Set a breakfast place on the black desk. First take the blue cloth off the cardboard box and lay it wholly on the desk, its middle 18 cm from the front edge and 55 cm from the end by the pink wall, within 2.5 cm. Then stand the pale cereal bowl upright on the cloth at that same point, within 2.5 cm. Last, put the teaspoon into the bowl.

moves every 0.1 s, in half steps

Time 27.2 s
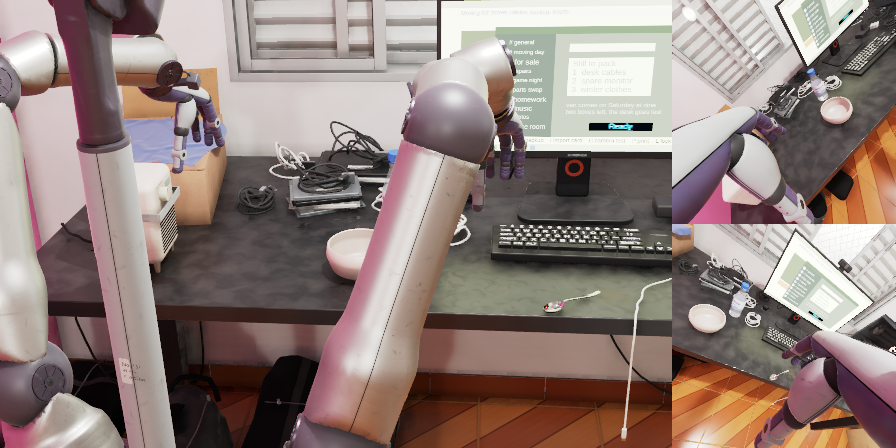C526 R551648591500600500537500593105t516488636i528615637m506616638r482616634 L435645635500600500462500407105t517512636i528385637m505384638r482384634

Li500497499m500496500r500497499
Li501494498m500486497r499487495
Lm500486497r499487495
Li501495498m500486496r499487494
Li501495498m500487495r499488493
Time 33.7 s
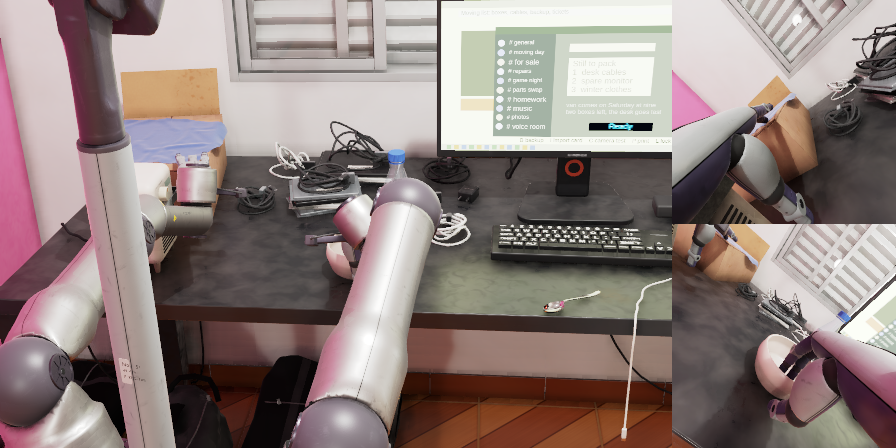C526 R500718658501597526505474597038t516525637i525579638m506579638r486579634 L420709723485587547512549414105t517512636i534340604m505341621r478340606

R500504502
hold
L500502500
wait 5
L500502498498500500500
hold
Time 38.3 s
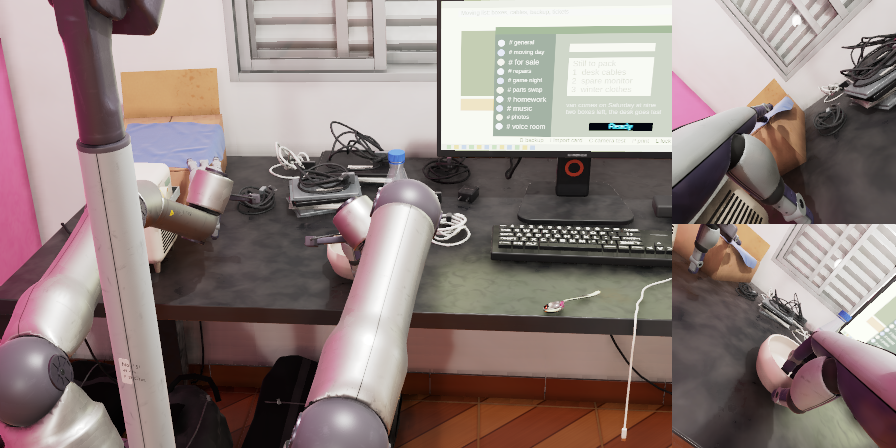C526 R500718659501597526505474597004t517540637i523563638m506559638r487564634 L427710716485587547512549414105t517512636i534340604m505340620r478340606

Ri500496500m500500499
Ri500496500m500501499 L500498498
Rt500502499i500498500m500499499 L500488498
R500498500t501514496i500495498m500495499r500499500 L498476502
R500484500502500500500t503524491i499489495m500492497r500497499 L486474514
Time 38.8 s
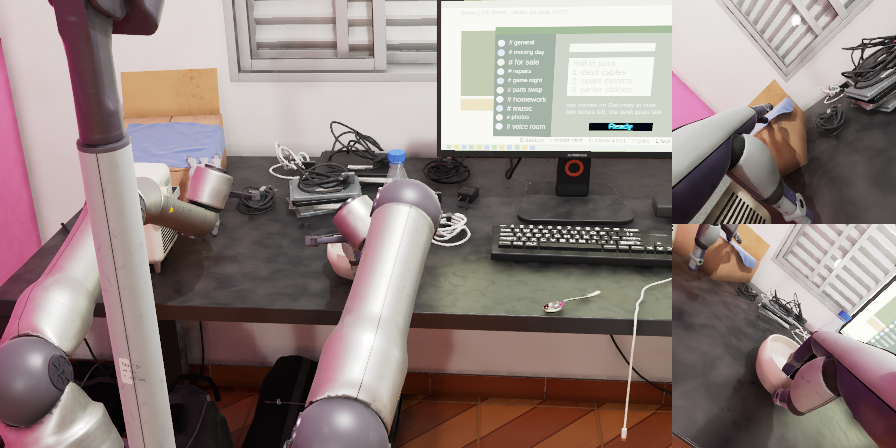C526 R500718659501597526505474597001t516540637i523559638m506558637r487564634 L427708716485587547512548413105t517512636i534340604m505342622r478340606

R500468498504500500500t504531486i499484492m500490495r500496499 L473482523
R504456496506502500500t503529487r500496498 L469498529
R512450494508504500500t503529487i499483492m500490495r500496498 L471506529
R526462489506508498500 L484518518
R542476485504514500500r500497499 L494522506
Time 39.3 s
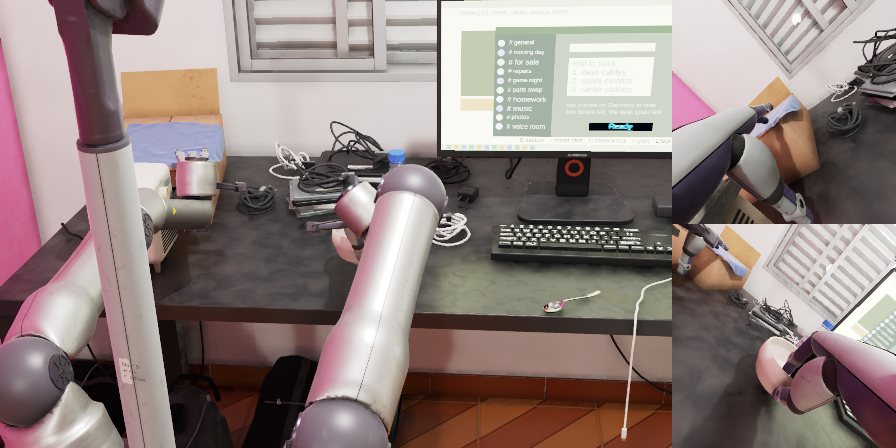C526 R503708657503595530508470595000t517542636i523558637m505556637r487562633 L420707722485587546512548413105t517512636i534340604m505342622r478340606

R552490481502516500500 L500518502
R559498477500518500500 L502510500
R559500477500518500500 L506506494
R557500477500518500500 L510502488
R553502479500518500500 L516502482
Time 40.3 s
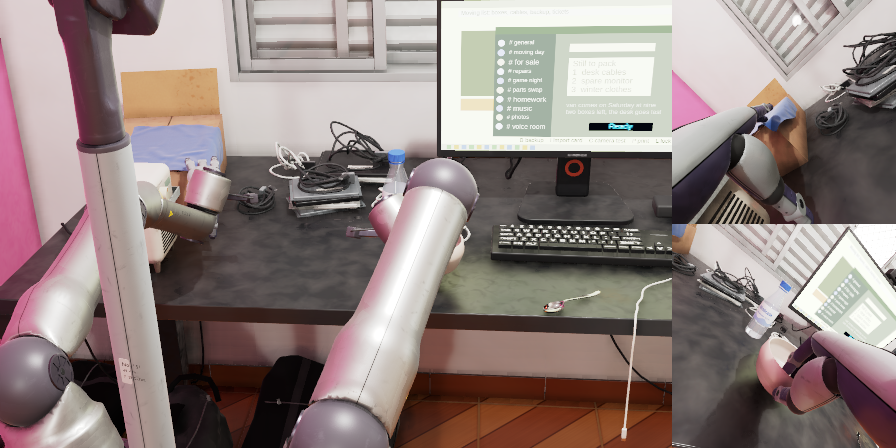C526 R527712648510595529532470590000t517542636i523558637m505556637r487562633 L426710716485587547512549414105t517512636i534340604m506340620r478340606

R502530498 L506496494m500506505
R500524500 L500490498m500507506
R500518502502500500500 L498482500m500504503
R500514500 L500476498m500500499
L500482498m500497498
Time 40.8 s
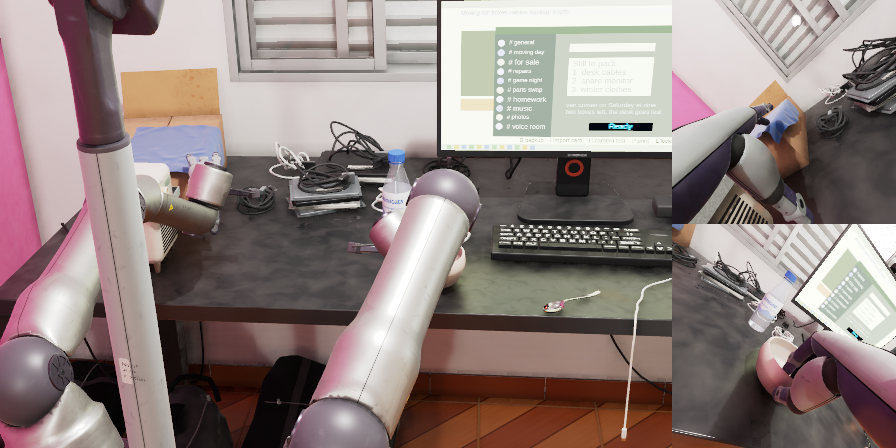C526 R528718648510595529533469589000t517542636i523558637m505556637r487562633 L427706716485587547512549413105t517513636i534340604m506345625r478340606

R500502500 Lm500497498
hold
hold
Rt502529487i499484493m500490494
hold
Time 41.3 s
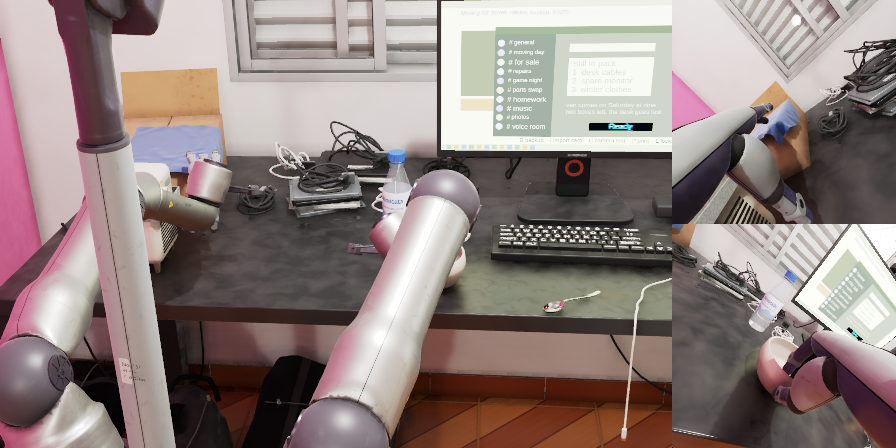C526 R528718648511595529533469589000t517542636i523558637m505556637r487562633 L427706715485587547512548413105t517513636i534340604m506342623r478340606

hold
hold
hold
hold
hold
hold
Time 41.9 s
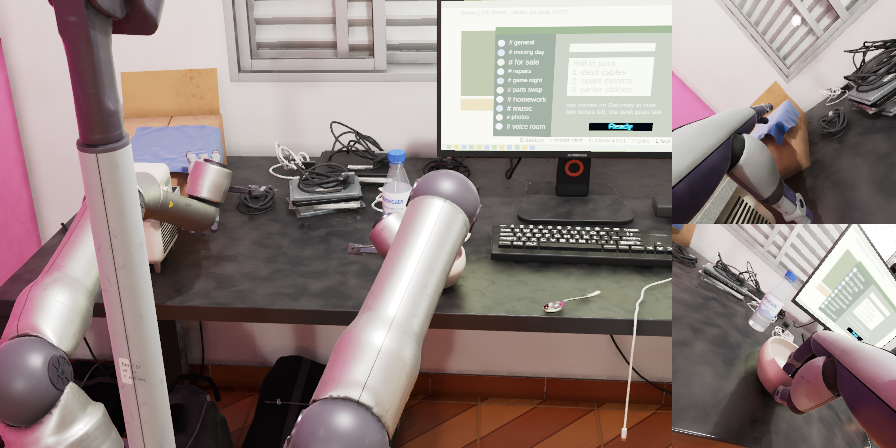C526 R528718648511595529533469589000t517542636i523558637m506556637r487562633 L427706715485587547512548413105t517513636i534340604m505342623r478340606

Lt510507498
Lt509517493
Lt510521490
Lt511516491
Lt511508494
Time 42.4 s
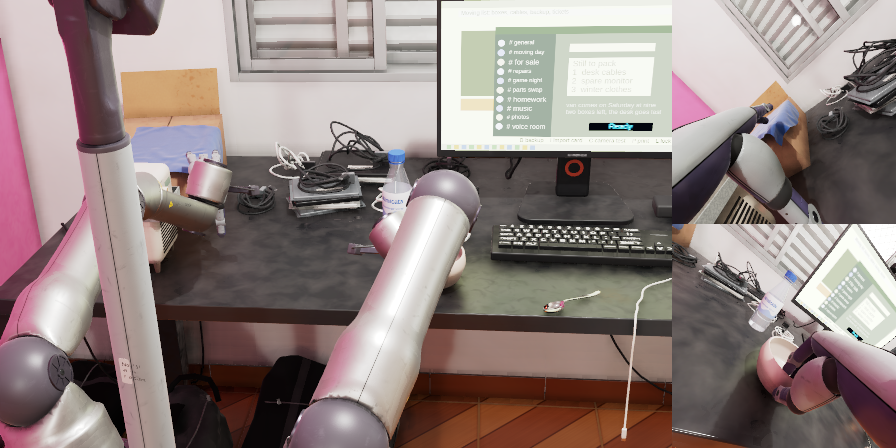C526 R528718648511595529533469589000t517542636i523558637m506556637r487562633 L427706715485587547512548413105t533533626i534340604m506342623r478340606

Lt513504496
Lt512502497
Lt510502497
Lt512503495
Rt501528487m500489494 Lt513503494
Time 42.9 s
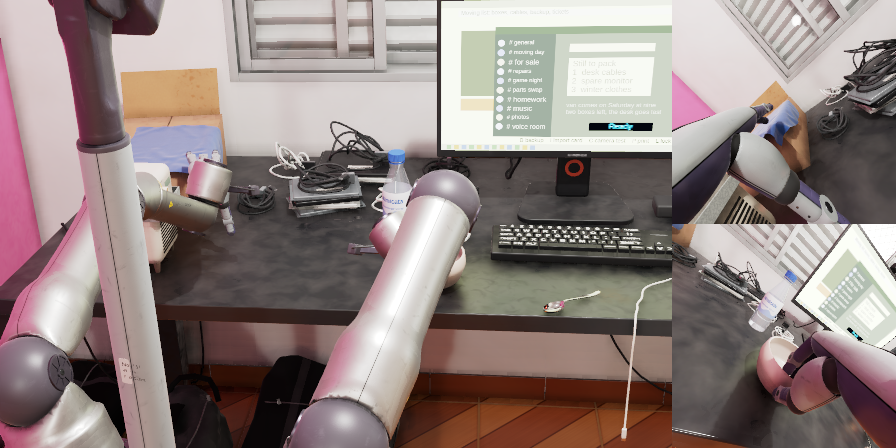C526 R528718648511595529533469589000t517542636i523558637m505556637r487562633 L427706715485587547512548413105t553532623i534340604m505342623r478340606

Lt512503494
Lt512502494
Rt501522492i499488495m500492496r500498499 L498500504t513501493
Rt500507498i500496499m500497499r500499500 L490502518502504502500t513502492
Rt500499500i500501500m500501500r500501500 L483506532504510502500t513501491
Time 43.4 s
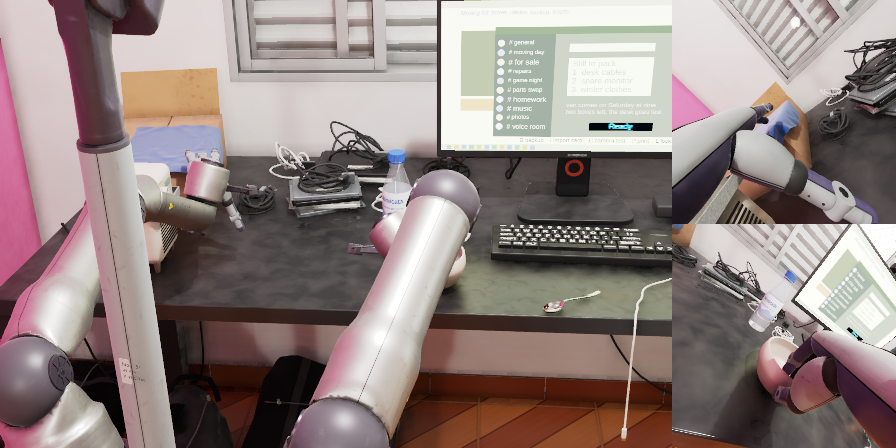C526 R528718648511595529533469589000t517541637i523559638m505557638r487562633 L425706718485587548509549413105t575531614i534340604m505342623r478340606

Rt500499500i500501500m500501500r500502500 L485510534504510502500t513500491
R500502500t500499499i500502499m500502499r500502500 L489514530504508502500t512500491
Rt500498500i500502500m500502500r500503500 L495518520504506500500t509499493
Rt500495500i501506500m500507500r500506500 L498522510t510498492
Rt500489500i501511500m500513500r499510500 L500514502t509498493
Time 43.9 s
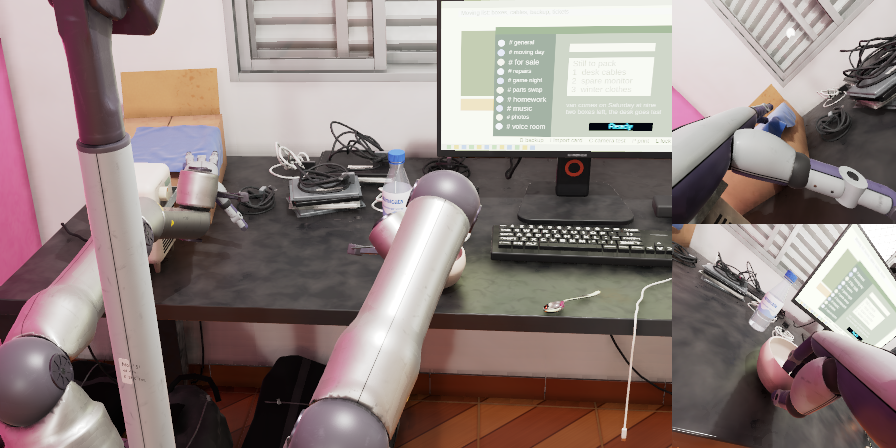C526 R528719648511595529533469589011t517537637i524565638m505563638r487568633 L424710724487585550504551414105t593530600i534340604m505341621r478340606

Rt500489500i501512500m500512500r499510500 L500508496t507498495
Rm500510500 L498504488t507498494
R500498500 L500504482t509497491
R498484496 L501502476t510497490
R496468490i500501500 L501502474t508497491
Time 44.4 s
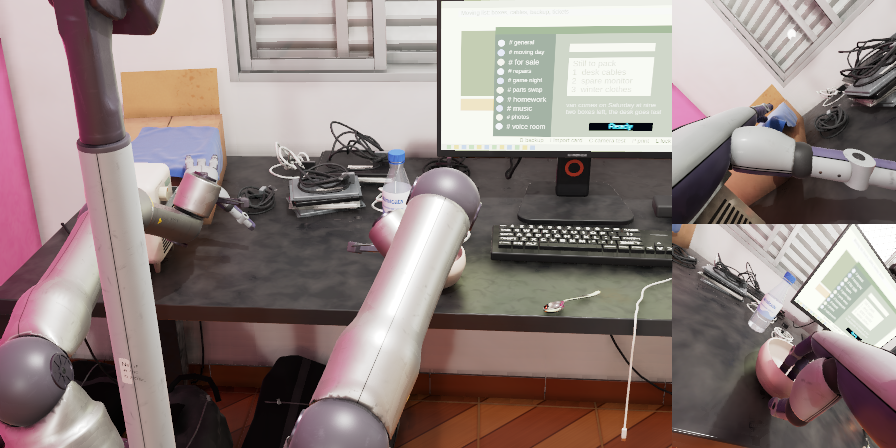C526 R528716647511595529533469589031t517527637i525575638m505576638r486577633 L424711719487585551504552415105t607523589i534340604m505340620r478340606

R494454486 L499502476t506498492m500503503
R492448484 L499500478t506499491m500503502
R493446480496498502500 L498490486t505498494
R497452478494494502500 L498480496t505497493
R497460478492488502500 L500480516t507496490
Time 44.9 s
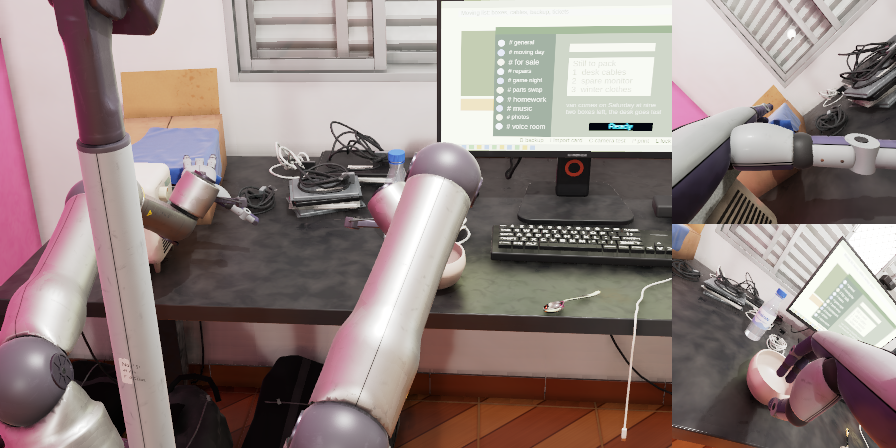C526 R526703642509596527530471591032t517527637i525576638m506576638r486577633 L423708716487585551504551414105t617519577i534340604m506343622r478340606

R501466476490486502500 L501486534t506497490
R513474474490492504500 L503498538t505498492
R525480473490498504500 L501504530t505497489
R537484471492504504500 L502516518t505497487
R547488471494510504500 L502520508t504499487
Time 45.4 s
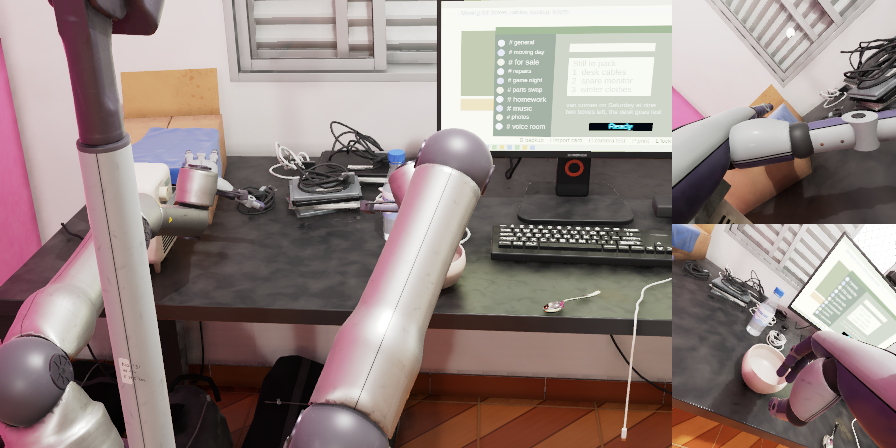C526 R532697634505598520528480594032t517527637i525576638m506576638r486577633 L424709723488586550504551414105t627511560i534340604m505343622r478340606

R555488471494512502500 L500514502t503498491
R555490471492512502500 L500508498t503497493
R555490471494514502500 L498506490t503497493
R553492471494514502500 L498504482t503496491m500502502
R553488471494514502500 L499502476t503496488m500504504
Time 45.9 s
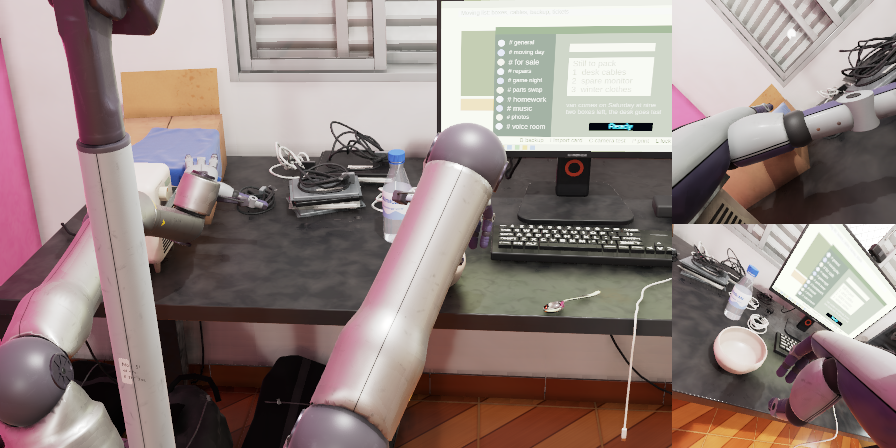C526 R547694626505599513540486591032t517527637i525576638m506576638r486577633 L423711721487585551504552415105t632503548i534340604m505340620r478340606

R553490471494514502500 L501502474t502497487m500503503
R555490471494514502500 L499502474t501497489
R555490471492512502500 L499500478m500505505
R547490475494510502500 L498490486498500500500m500505504
R537492479496510502500 L500480492m500504503
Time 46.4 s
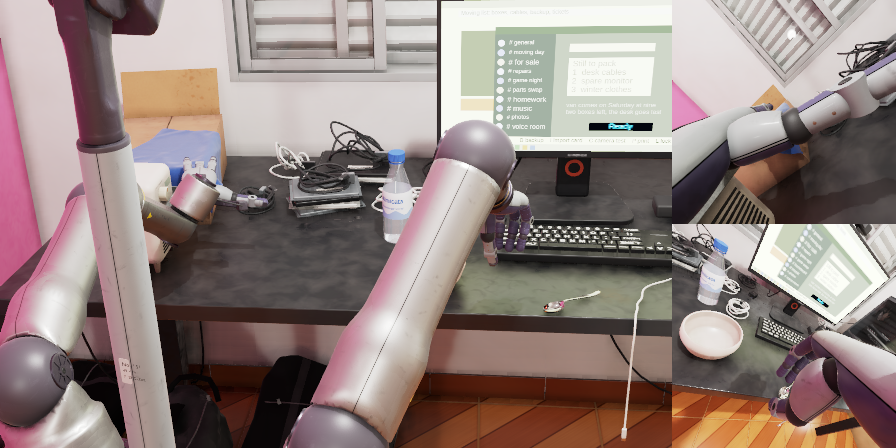C526 R561691619503600508550492586032t517527637i525576638m506576638r486577633 L423710715487585551504552415105t634499535i534340604m506344624r478340606

R528494485496508500500 L502476494t501500499m500501500
R522496489496506500500 L502478494m500498499
L502486496t500502499m500498499
hold
R500500500
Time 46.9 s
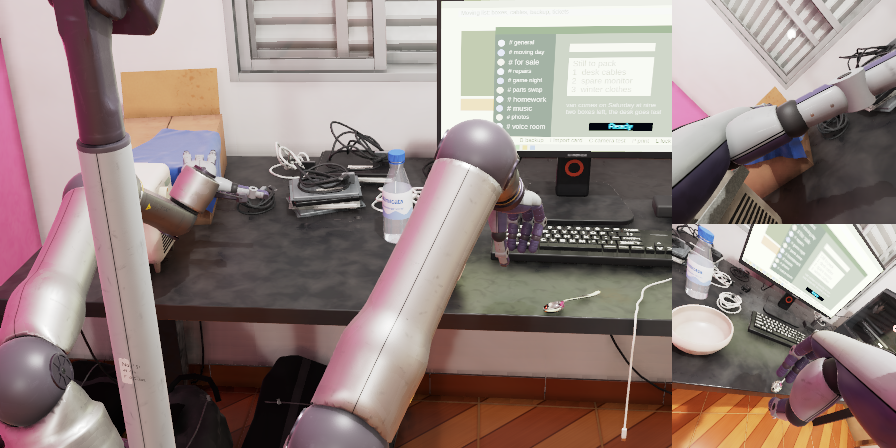C526 R564691617503600506553493585032t517527637i525576638m506576638r486577633 L424706714487585550504551414105t635496536i534340604m505342623r478340606

hold
hold
hold
hold
hold
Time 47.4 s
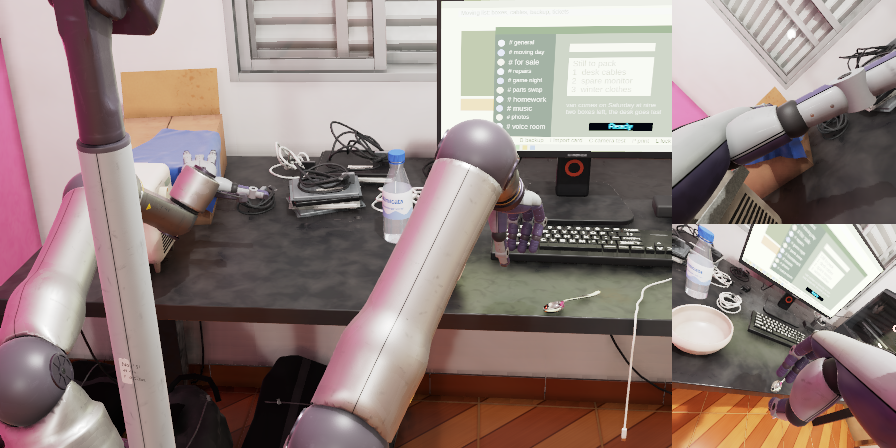C526 R564691617503600506553493585032t517527637i525576638m506576638r486577633 L424706714487585550504551414105t635497536i534340604m505342623r478340606

hold
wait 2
L499506522
L499510542
L499512542
L499508534
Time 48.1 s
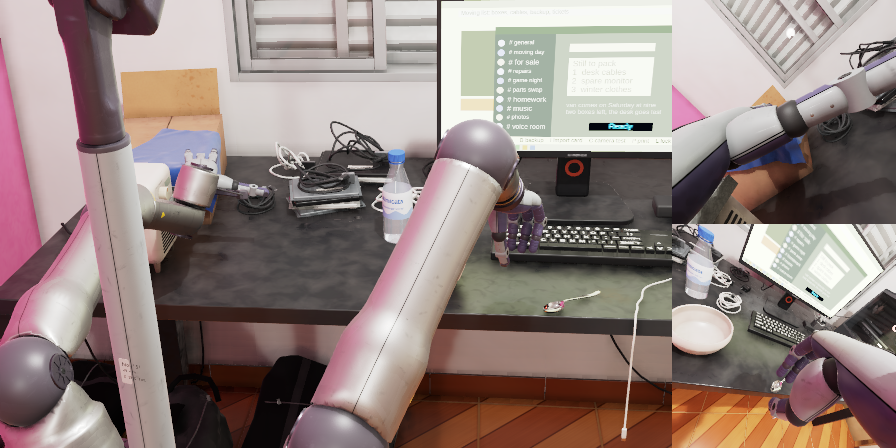C526 R564691617504600506553493585032t517527637i525576638m506576638r486577633 L423708722487586550504551414105t635497536i534340604m506342623r478340606

L499516520
L502520508
L498514502
L500510496
L498506488
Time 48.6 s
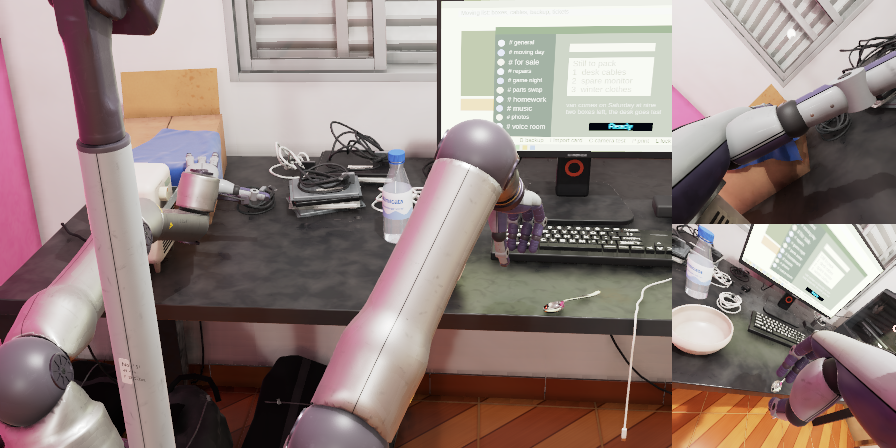C526 R564691617503600506553493585032t517527637i525576638m505576638r486577633 L424711723487585551504552415105t635497536i534340604m505339620r478340606

L500504482
L501502476m500504503
L501502474
L499502474m500504503
L499500478m500504503
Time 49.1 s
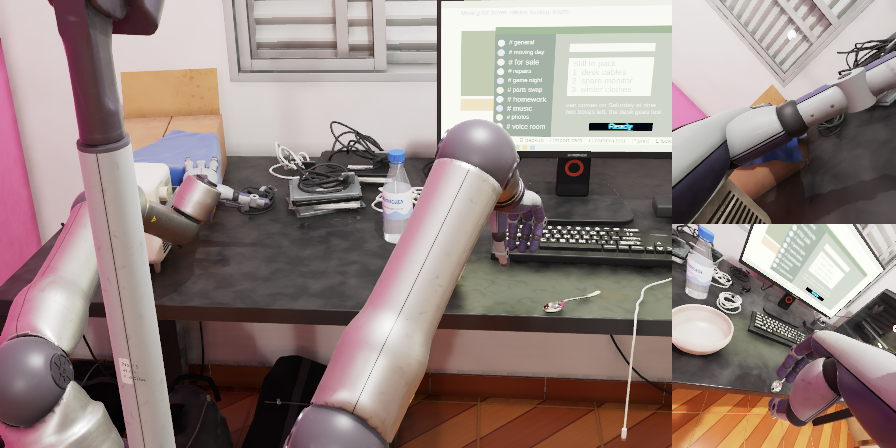C526 R564691617503600506553493585032t517527637i525576638m505576638r486577633 L424711717487585551504552415105t635497536i534340604m506339620r478340606

L498490486
L500482496
L500480516m500501501
L499486534
L501498538
